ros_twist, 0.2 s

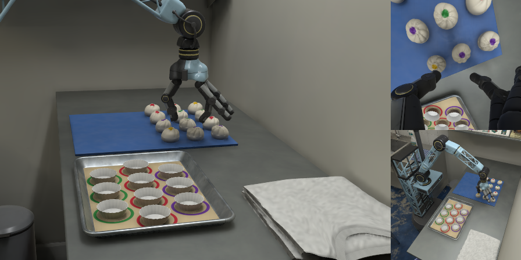R 762 48 99, 2 -1 -100, 90 -44 2, 65, tips 0 -46 176, 30 124 157, 0 42 178, -30 124 158. Base. Camera 368 -1397 523, 26 92 -30, 96 -27 3

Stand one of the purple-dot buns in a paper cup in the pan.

twist: {linear: {x: 0.099, y: 0.092, z: -0.022}, angular: {x: -0.01, y: -0.02, z: -0.18}}
gripper: {position: 0.064}
thumb: {thumb_x: 0.000, thumb_y: 0.000, thumb_z: 0.000}
index: {index_x: 0.000, index_y: 0.000, index_z: 0.000}
middle: {middle_x: 0.000, middle_y: 0.000, middle_z: 0.000}
ring: {ring_x: 0.000, ring_y: 0.000, ring_z: 0.000}
cmd_vel: {linear: {x: 0.000, y: 0.000}, angular: {z: 0.00}}
